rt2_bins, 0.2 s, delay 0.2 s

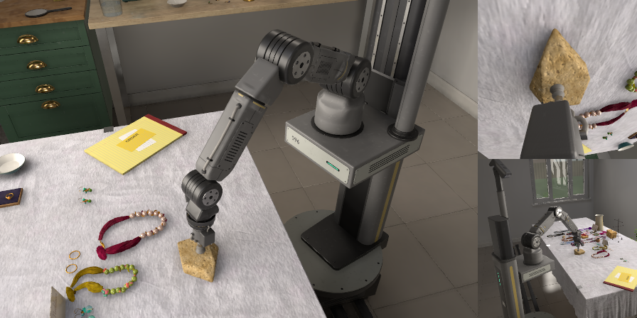R 622 96 23, 13 2 -99, 99 3 13, 0. Base. Camera 904 715 843, -43 -66 -62, -82 57 -2

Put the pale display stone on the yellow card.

0 126 114 151 130 109 121 255 128 128 128
